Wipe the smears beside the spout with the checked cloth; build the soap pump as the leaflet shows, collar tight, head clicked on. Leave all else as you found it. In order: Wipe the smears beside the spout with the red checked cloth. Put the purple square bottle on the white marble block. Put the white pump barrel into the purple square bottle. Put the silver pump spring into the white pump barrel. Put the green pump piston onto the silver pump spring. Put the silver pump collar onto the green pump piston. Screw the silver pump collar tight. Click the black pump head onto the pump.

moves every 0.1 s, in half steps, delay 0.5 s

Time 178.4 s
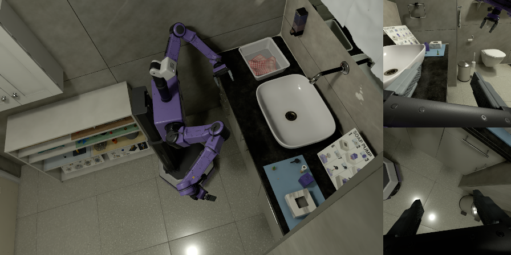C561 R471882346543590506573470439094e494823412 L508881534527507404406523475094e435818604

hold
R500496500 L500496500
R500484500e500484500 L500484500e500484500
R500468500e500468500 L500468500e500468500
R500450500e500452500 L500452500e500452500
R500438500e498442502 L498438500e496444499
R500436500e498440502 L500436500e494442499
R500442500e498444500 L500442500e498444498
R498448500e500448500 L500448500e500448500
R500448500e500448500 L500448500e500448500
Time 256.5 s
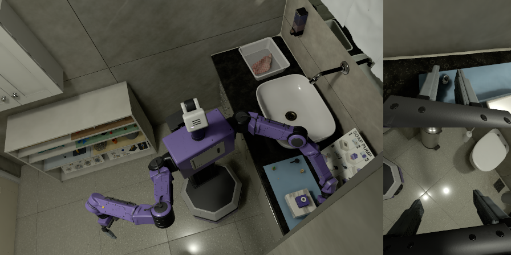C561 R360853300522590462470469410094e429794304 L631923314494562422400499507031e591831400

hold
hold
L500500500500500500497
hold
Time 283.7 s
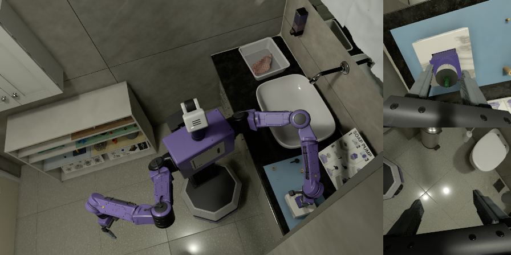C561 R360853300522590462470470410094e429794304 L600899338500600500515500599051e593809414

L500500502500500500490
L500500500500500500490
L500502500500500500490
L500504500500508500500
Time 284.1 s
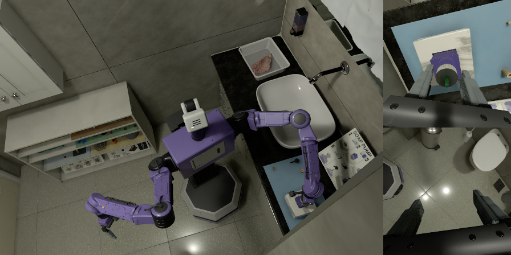C561 R360853300522590462470470410094e429794304 L600899338500600500514500599046e593809414

L500506500500544500500e505516505
L500506500500588500500
L500506500500620500500
L500506500500632500500e508526511
L500506500500636500500
L500504500500636500500
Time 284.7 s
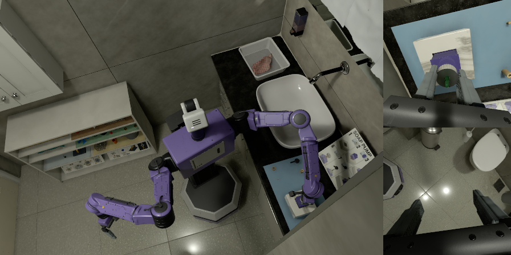C561 R360853300522590462470470410094e429794304 L600899338500600500517500599037e593810414

L500504502500638500500e505524509
L500504502500638500500
L500504502500638500500
L500504500500636500500e503518508
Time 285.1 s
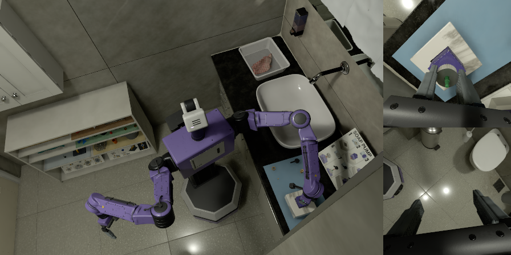C561 R360853300522590462470470410094e429794304 L600899338500600500567500574037e594812415

L500504500500636500500
L500504500500636500500
L498504500500638500500e503520506
L498504502500638500500
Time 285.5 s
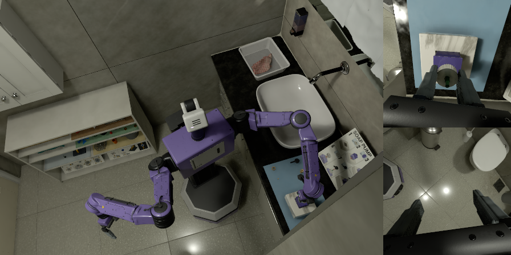C561 R360853300522590462470470410094e429794304 L600900338500600500600500493037e595817417

L498504502500638500500
L500504502500638500500e503520504
L500502502500638500500
L500502502500636500500
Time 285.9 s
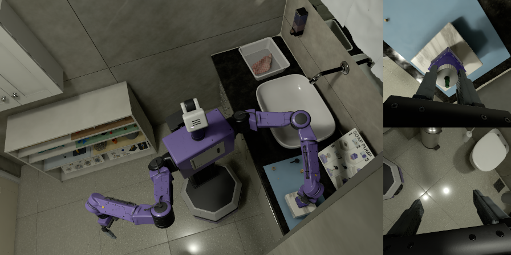C561 R360853300522590462470470410094e429794304 L600900338500600500572500431037e595819417

L498502502500636500500
L498502502502636500500e501514506
L498502502502636500500
L500502502502634502500
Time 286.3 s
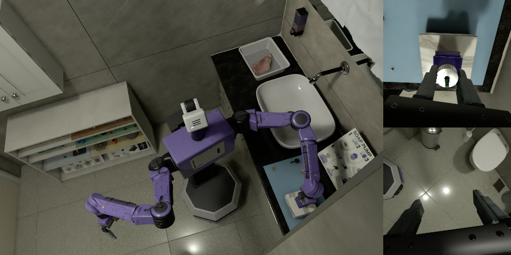C561 R360853300522590462470470410094e429794304 L600900337500600500501500400037e595821418

L500502502500622502500
L500502502500602502500
L498502502500566500500e502512502
hold
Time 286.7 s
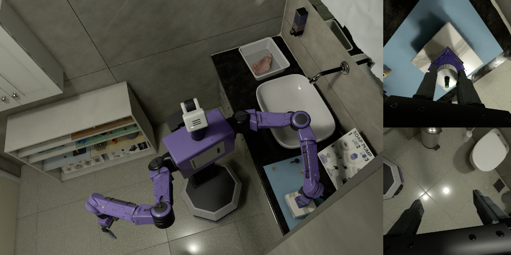C561 R360853300522590462470470410094e429794304 L600900337500600500429500430037e596824419

hold
hold
hold
L500502502500500500514
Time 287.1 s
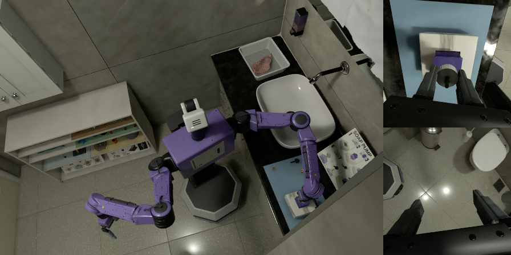C561 R360853300522590462470470410094e429794304 L600900337500600500400500501037e596826419

hold
hold
L500498500
L500498498500492500500
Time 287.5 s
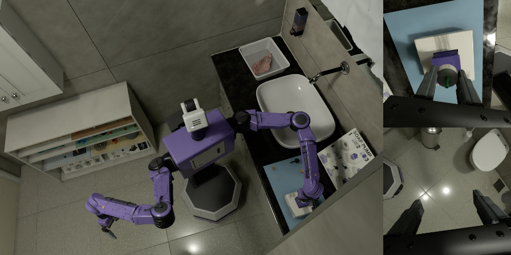C561 R360853300522590462470470410094e429794304 L600900337500600500400500509037e596826419

L500498498500456500500
L500500500500412500500
L500500500500380500500
L500500500500368500500e500492498
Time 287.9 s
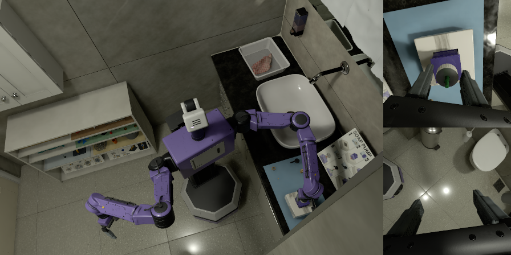C561 R360853300522590462470470410094e429794304 L600900338500600500400500510051e596827420

L500498500500366500500
L500500500500366500500
L500500500500364500500
L498500502500364500500e499488494
